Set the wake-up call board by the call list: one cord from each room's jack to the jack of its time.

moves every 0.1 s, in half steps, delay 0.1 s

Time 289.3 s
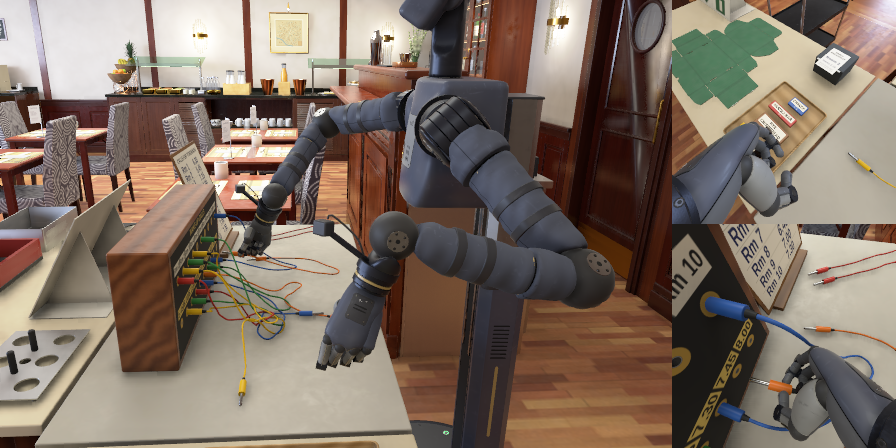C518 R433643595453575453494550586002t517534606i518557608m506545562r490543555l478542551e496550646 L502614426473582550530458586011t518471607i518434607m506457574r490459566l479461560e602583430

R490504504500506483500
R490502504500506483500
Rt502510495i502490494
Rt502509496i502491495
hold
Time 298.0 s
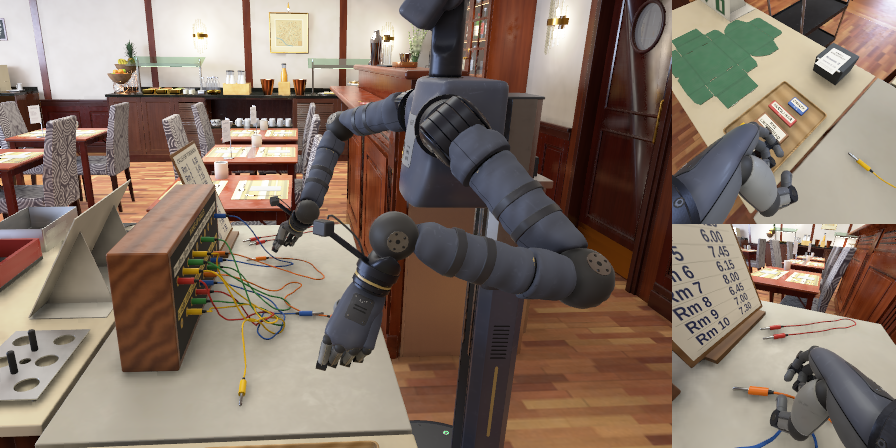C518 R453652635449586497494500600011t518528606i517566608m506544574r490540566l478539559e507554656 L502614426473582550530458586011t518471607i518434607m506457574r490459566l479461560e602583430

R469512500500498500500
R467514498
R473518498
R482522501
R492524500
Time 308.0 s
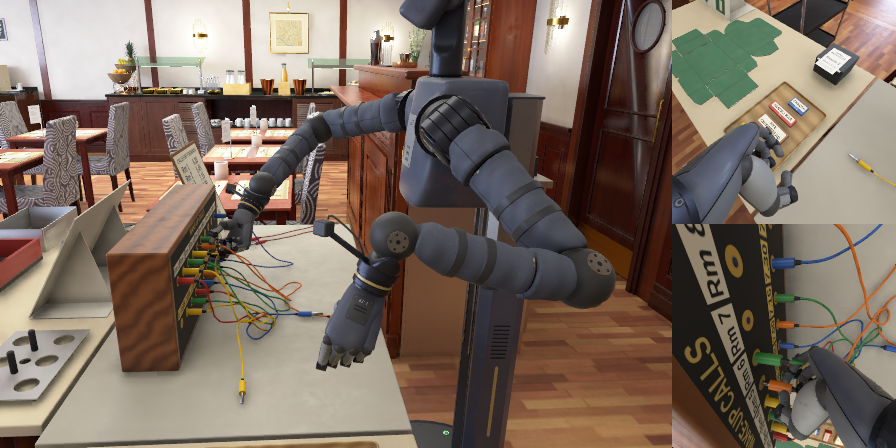C518 R426615541442513420506599512001t516536606i519558608m507545562r490543555l478542551e490553637 L502614426473582550530458586011t518471607i518434607m506457574r490459566l479461560e602583430

R480502494
R476506495
R473506501
R473504507
R470502510
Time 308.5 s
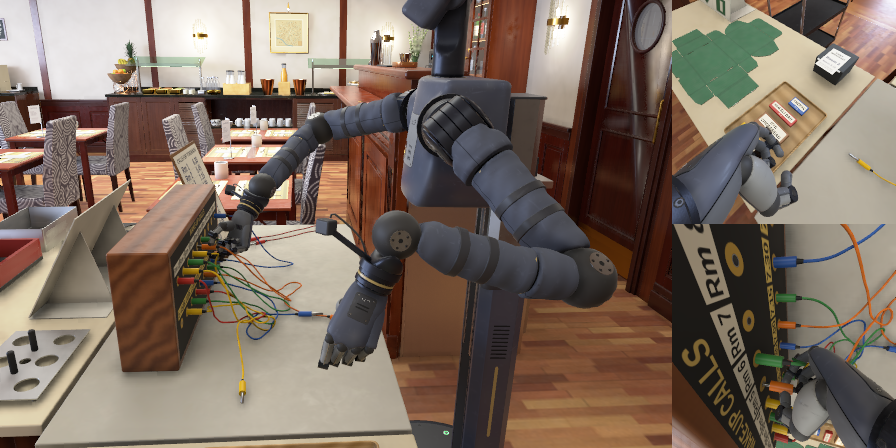C518 R425616541442512420506599511001t514535605i519557607m507545562r490543555l478542551e490553636 L503614426473582550530458586011t518471607i518434607m506457574r490459566l479461560e602583430

R469498511e492480494
R469494508
R470492504
R472496500
R484498498
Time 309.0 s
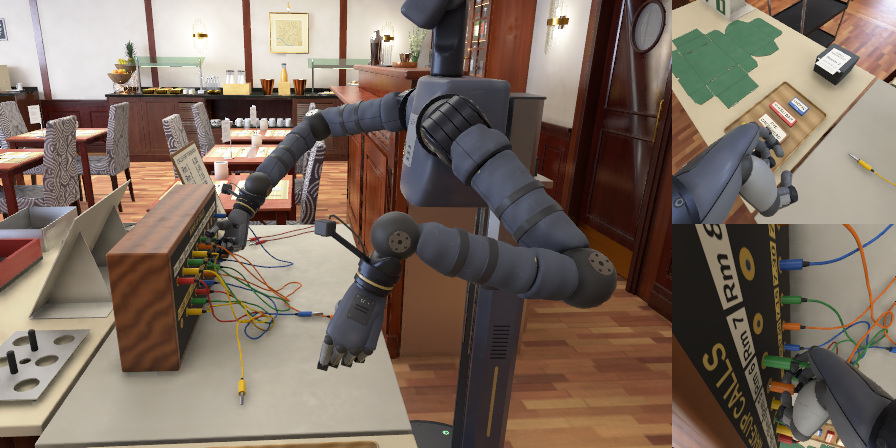C518 R423615541442513420506599511001t513536605i519558608m507545562r490543555l478542551e489551635 L503614425473582550530458586011t518471607i518434607m506457574r490459566l479461560e602583430

R499498501
R504498501 L499500501
hold
hold
hold
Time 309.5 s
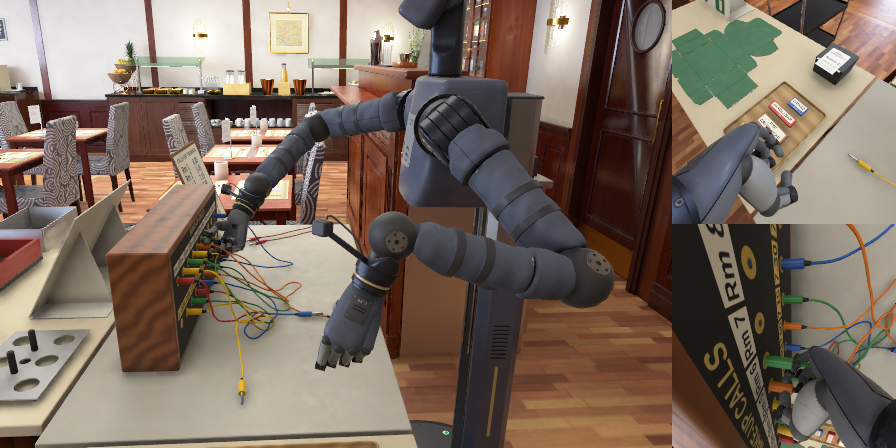C518 R422616541441513420506599511001t514535605i519558608m507545562r490543556l478542551e489551636 L502614426473582550530458586011t518471607i518434607m506457574r490459566l479461560e602583430

Rt505517491i503483489m500500501r500500501
R500498500499500501500t504509495i501490493m500499504r500499504l501500501
Rt503499501i499502498m500499509r500498508l501498505
Rt503494501i499508499m500500508r500498506l501498508
Rt503493501i499508499m500500504
Rt501493501i499507500m499500503r500500504
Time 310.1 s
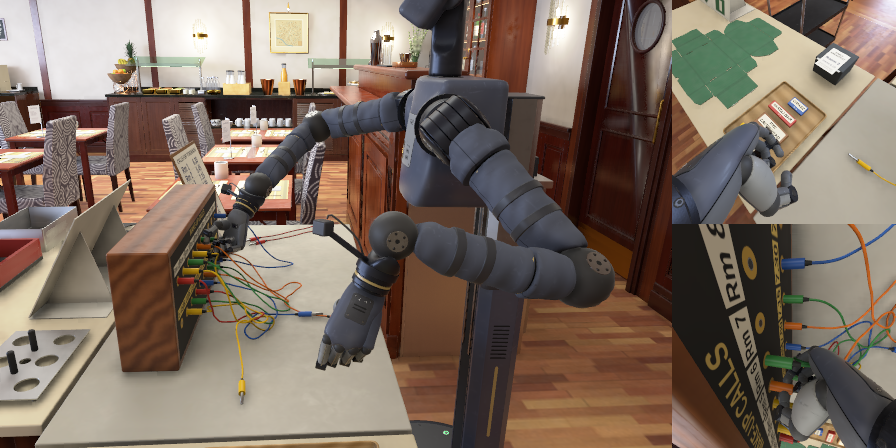C518 R422615541441512420505599511004t517534606i518561608m507544569r490541562l479540555e489551636 L502614426473582550530458586011t518471607i518434607m506457574r490459566l479461560e602583430

Rt500497500m499500504r500500504l500500502
R500502497r500500505
Rt500501500m500501505r499500505
Rt500501500m500500505
R506500497i500499500
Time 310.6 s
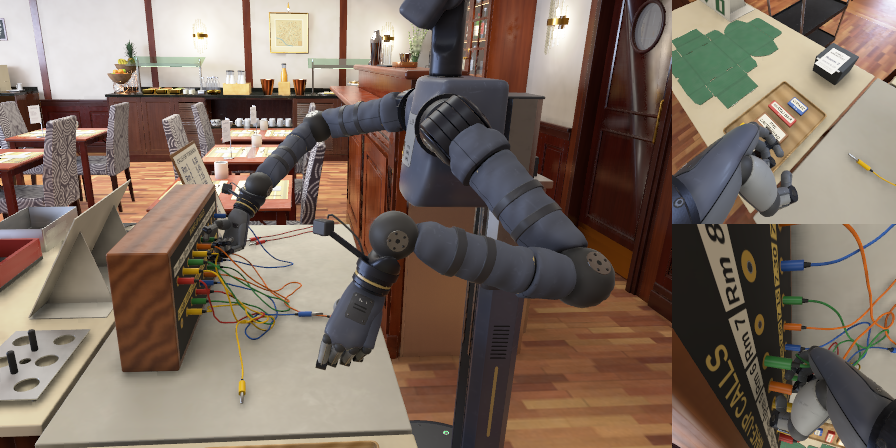C518 R423615542441512420505599511013t518528606i517568608m506543573r490540567l478539560e489551636 L502614426473582550530458586011t518471607i518434607m506457574r490459566l479461560e602583430

R520498503m500501504r500500501
R539492509501498499500i500498500m500501503
R555480516506498497500m500501500 L501500499
R566468525509496497500i500498500m500500498r500500498e523474541
R575460534513496496500e526462544
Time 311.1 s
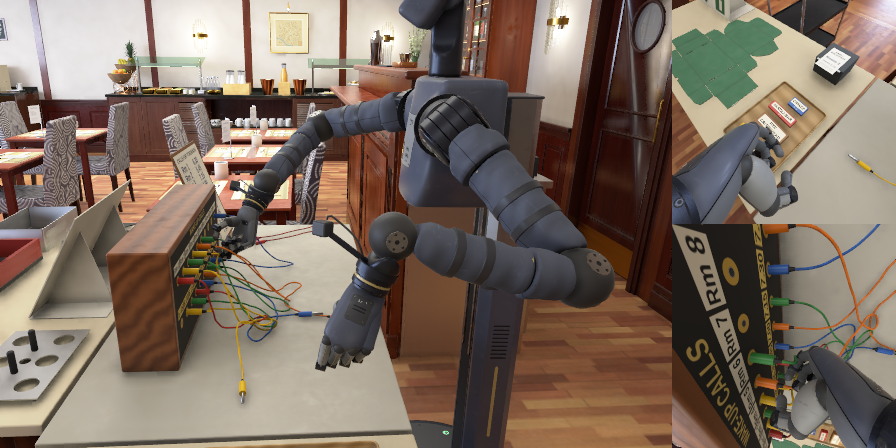C518 R430613544443514419506599513012t518528606i517567608m506544577r490540569l478539560e493551642 L502614426473582550530458586011t518471607i518434607m506457574r490459566l479461560e602583430

R574462548518496496500m500500498e533456549
R563476567524498496500m500500499r500500498 L499500501
R553492583528502498500
R543504590531504500500
R533512594532502505500e546482539 L501498499
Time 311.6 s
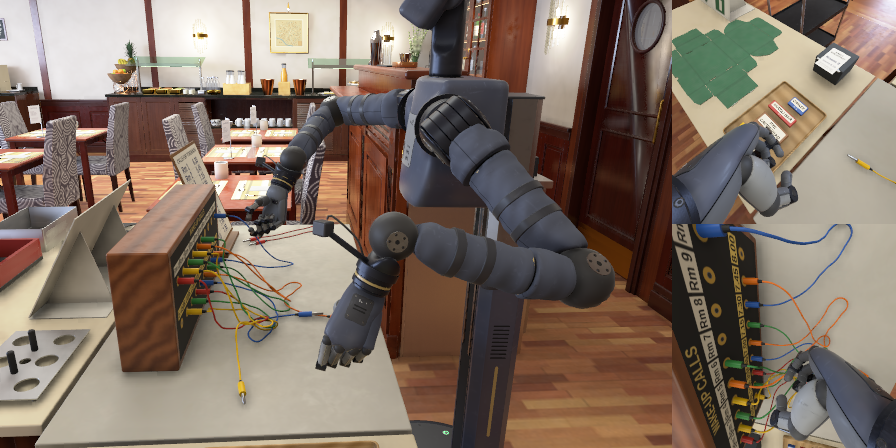C518 R447606557445529422509595529011t518529606i517566608m506544575r490540567l478539560e503541655 L502614426473582550530458586011t518471607i518434607m506457574r490459566l479461560e602583430

R524516596532500508500e549482539
R519518596531500509500e549488533
R511522598531498509500
R503526598532494510500
R496530596531492509500
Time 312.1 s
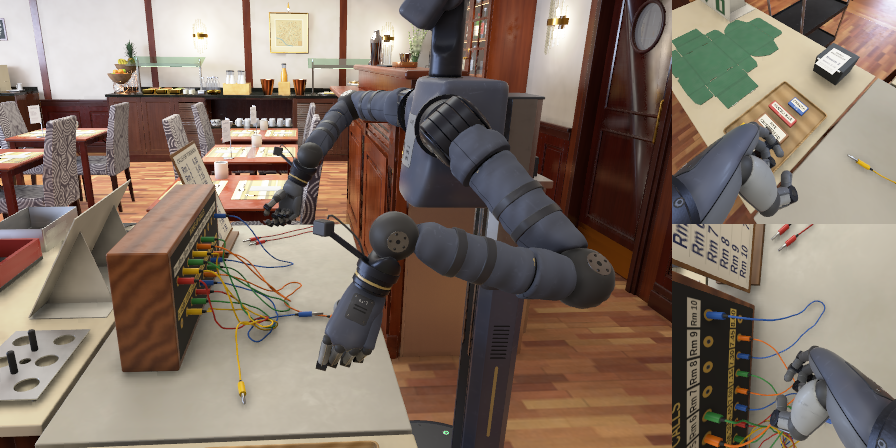C518 R455611587441548435502581558011t518529606i517566608m506544575r490540566l478539560e517538666 L502614426473582550530458586011t518471607i518434607m506457574r490459566l479461560e602583430

R489532595528490509500
R482534593528488509500
R479536593528488506500
R479536593527486505500
R480534592525482506500
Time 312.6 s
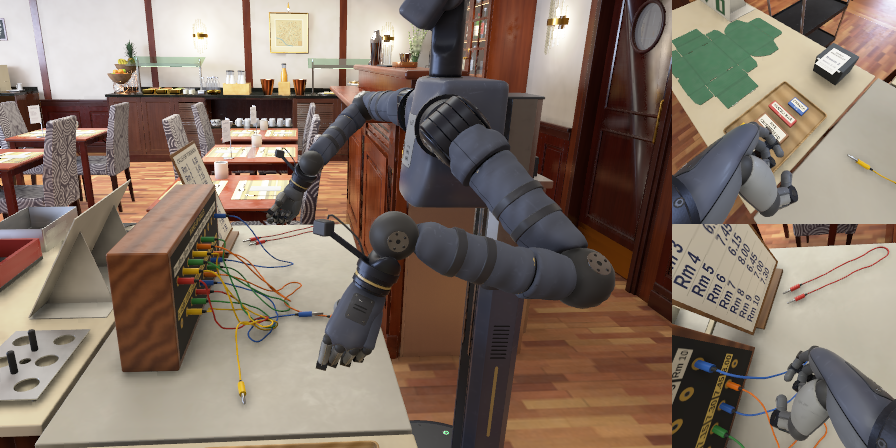C518 R452620611443559443490564577011t518529606i517566608m506544575r490540566l478539560e529539671 L502614426473582550530458586011t518471607i518434607m506457574r490459566l479461560e602583430

R483532595525482503500
R486532595525480503500
R489530595524478502500
R492530595523478500500
R494530598524478499500e514508503
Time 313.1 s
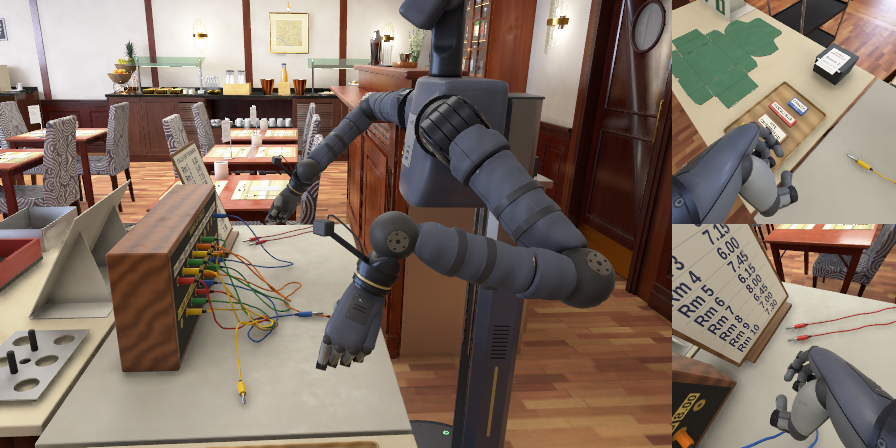C518 R448629637450570449473543586011t518529606i517566608m506544575r490540566l478539560e535539673 L502614426473582550530458586011t518471607i518434607m506457574r490459566l479461560e602583430

R494530598524478499500e510512502
R494530595525478500500
R495534589525476503500
R495538581524476505500e496526496
R493536565523480506500e494538494
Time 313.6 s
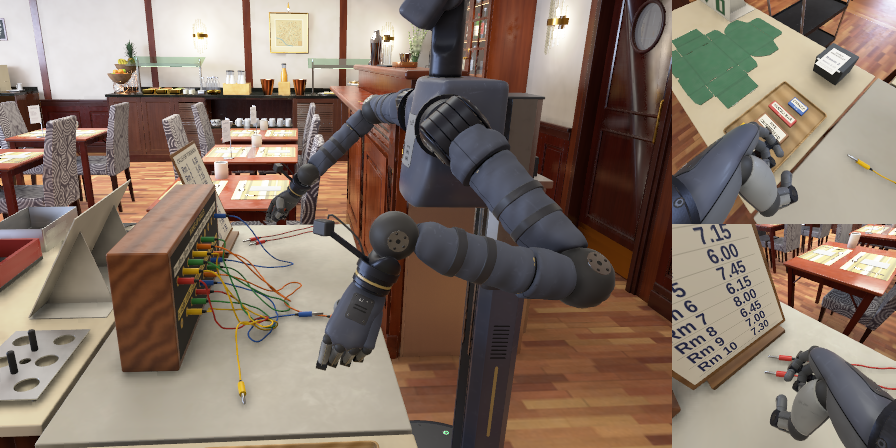C518 R446640667462582458451521585011t518529606i517566608m506544575r490540566l478539560e536542673 L502614426473582550530458586011t518471607i518434607m506457574r490459566l479461560e602583430

R494530542517486506500e500538494
R491524520511490506500e509542494
R494524511510492507500e520552495
R493522507510492507500e523556492 L500500500
R496522507507492507500e524554490
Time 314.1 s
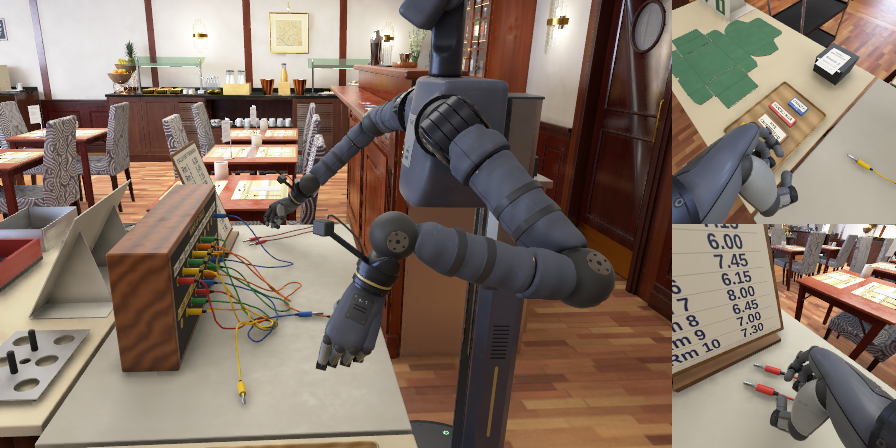C518 R444648678463586465438505579011t518529606i517566608m506544575r490540566l478539560e537553671 L502614426473582550530458586011t518471607i518434607m506457574r490459566l479461560e602583430

R501514507e518534493
hold
hold
hold
hold
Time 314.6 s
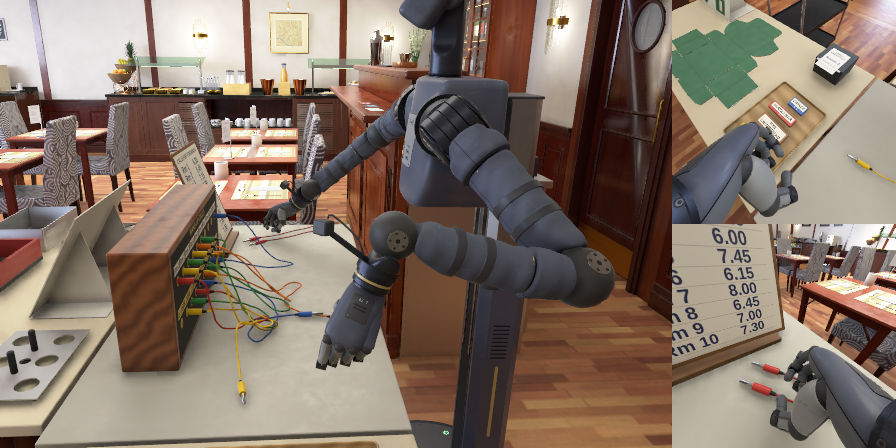C518 R444652679462586466435501576011t518529606i517566608m506544575r490540566l478539560e541561670 L502614426473582550530458586011t518471607i518434607m506457574r490459566l479461560e602583430

L500500500
R493502496
R480506486501502501500
R472512480501504501500e489532486
R471518478e488538481
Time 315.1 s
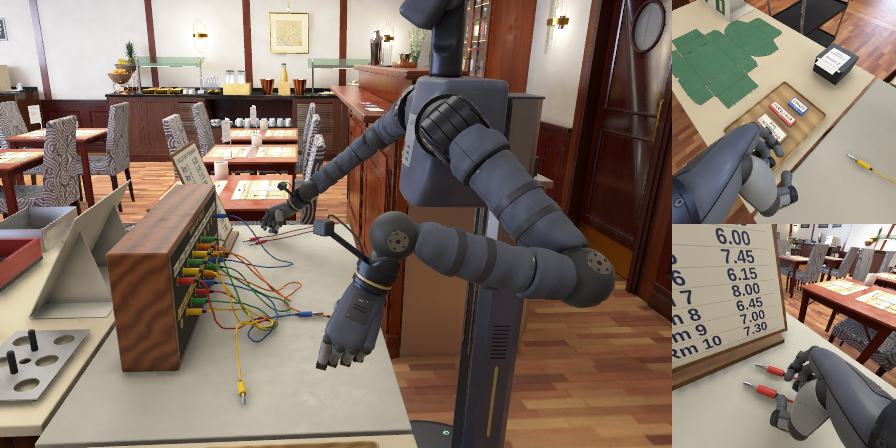C518 R441652677460586467436500577011t518529606i517566608m506544575r490540566l478539560e540562669 L502614426473582550530458586011t518471607i518434607m506457574r490459566l479461560e602583430

R478524483501502501500e489538480
R489530491e495538480
R497530497e497534483
R500526500e497526486
R500520500e497520489
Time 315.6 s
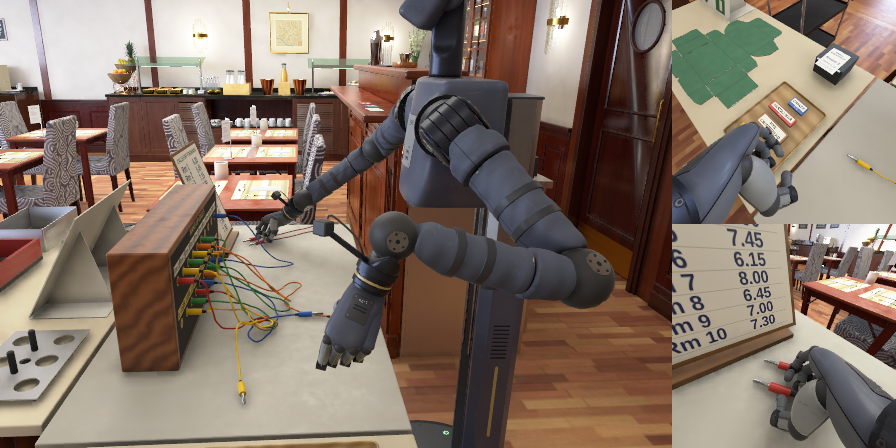C518 R437660674460586468437500578011t518529606i517566608m506544575r490540566l478539560e537572664 L502614426473582550530458586011t518471607i518434607m506457574r490459566l479461560e602583430

R499514499e499516490
R500510500e499510493
Re499506496
hold
hold
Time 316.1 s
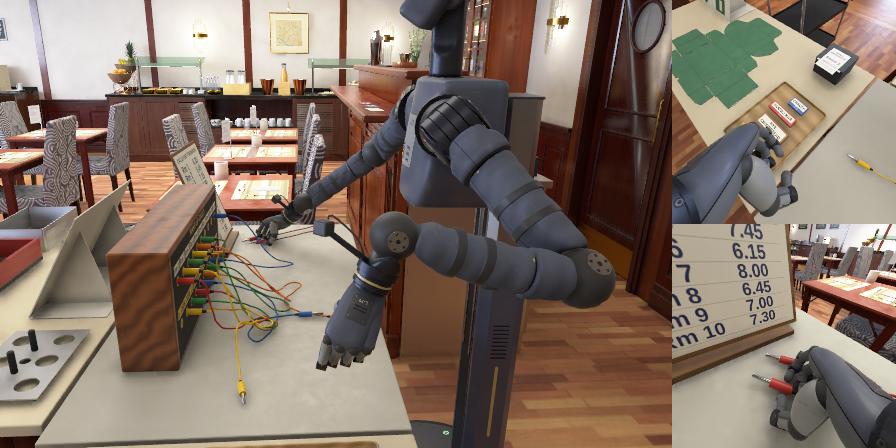C518 R437662674459586468437499578011t518529606i517565608m506544574r490540566l478539560e537575662 L502614426473582550530458586011t518471607i518434607m506457574r490459566l479461560e602583430

Rt499504500i500496500
Ri501495500
hold
Rt500503500i501495500
Ri500495500
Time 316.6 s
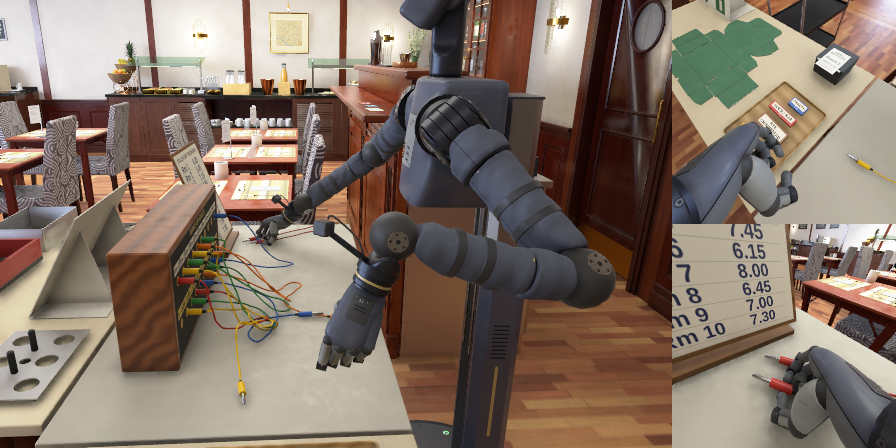C518 R437662674459586468437499578006t518532606i518561608m506544574r490540566l478539560e537576662 L502614426473582550530458586011t518471607i518434607m506457574r490459566l479461560e602583430

Ri500495500
Rt499501499i500497498
Rt501508495i502491494m500500497r500501498l501500498
Rt501515491i503486490r500500497
Rt501516491i503485491m500500497l501500497
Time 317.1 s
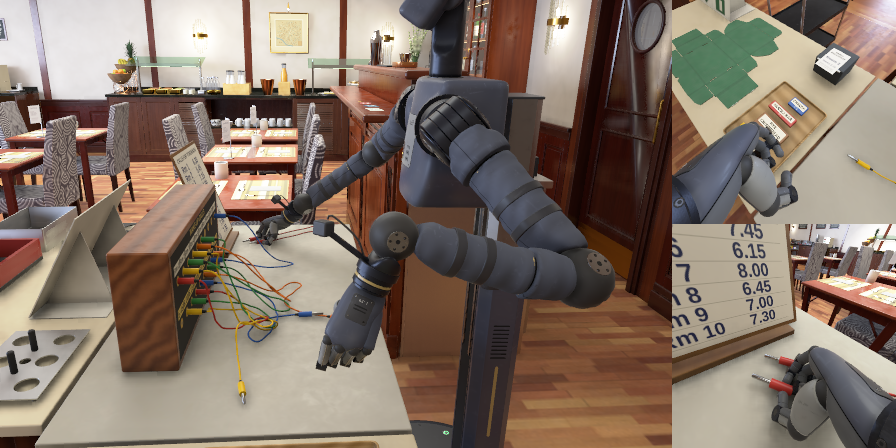C518 R437662674459586468437499578003t518533606i518558607m506544573r490540566l478539559e537576662 L502614426473582550530458586011t518471607i518434607m506457574r490459566l479461560e602583430

Rt501515493i502486493m500500497r500500497
Rt501511496i502489495m500500497r500500497l501500498
Rt501513494i502487493m500500497l501500498
Rt501514493i500485491m500500497r500500497l500500498
Rt502517491i499483490m500500497l500500498
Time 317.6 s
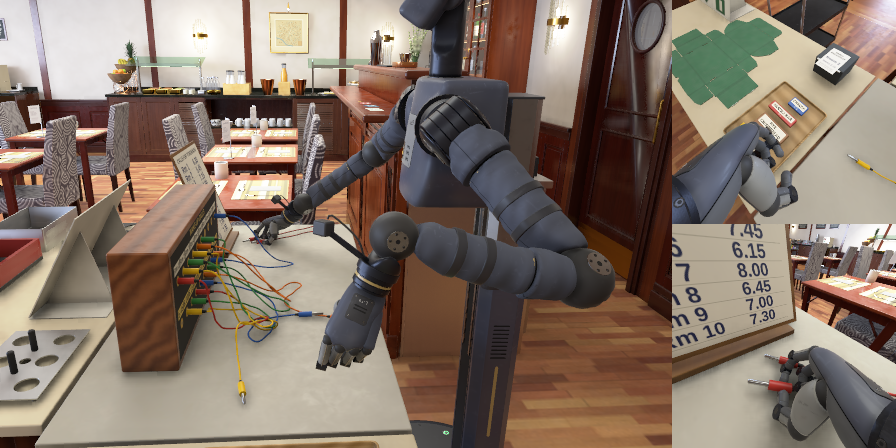C518 R437662674460586468437499578001t518535605i524557607m506544568r490540561l479540556e537576662 L502614426473582550530458586011t518471607i518434607m506457574r490459566l479461560e602583430

Ri503483490m500500497r500501497l500500498
R500500500m500500497r500501497l500501498
R500484500499500499500l500501498
R500462500497502497500t502515492i503484491m500501498r500501498e514476517
R500438500496504496500t501513494i502486492l500501499
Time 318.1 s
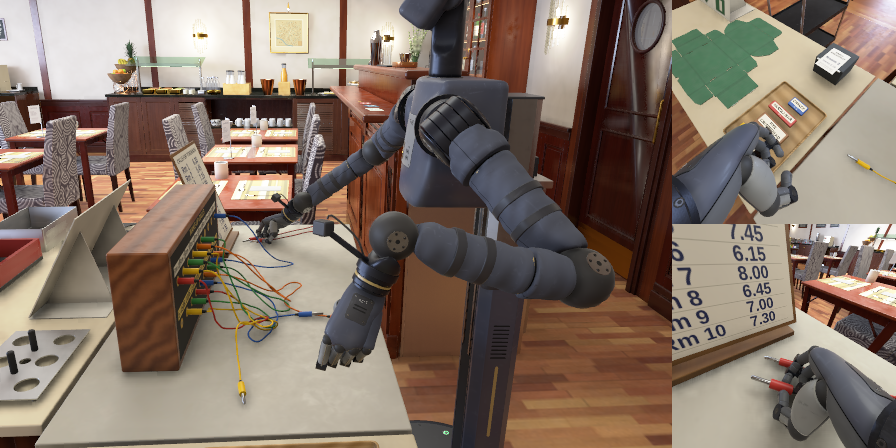C518 R437661674460586468437500578001t518535605i519557608m506544564r490541557l478540552e537574663 L502614426473582550530458586011t518471607i518434607m506457574r490459566l479461560e602583430

R509428494493506496500t501511495i502488493r500501499l500501499
R534434481486510491500t501509496i501490494r500501499
R561450463480514486500t502511494i500488492r500502499
R577468453479516484500t503513493i501486491
R584484446478516486500t503515492i503485490
